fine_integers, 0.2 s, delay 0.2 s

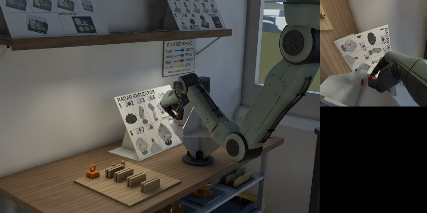R 235 -670 197, -46 -46 -76, 63 -77 8, 2, tips 19 40 149, 22 69 150, 8 54 76, -13 52 67. Base. Camera 745 990 651, -25 -94 -23, -97 25 2
23509,-66980,19740,25503,8710,-8894,187,1920,4045,14863,2181,6875,14982,847,5409,7614,-1345,5205,6747,0,0,0

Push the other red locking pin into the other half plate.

21913,-67472,19344,25500,8712,-8888,0,2283,6018,14246,2468,5113,14274,844,5407,7598,-1344,5214,6749,-2,1,0
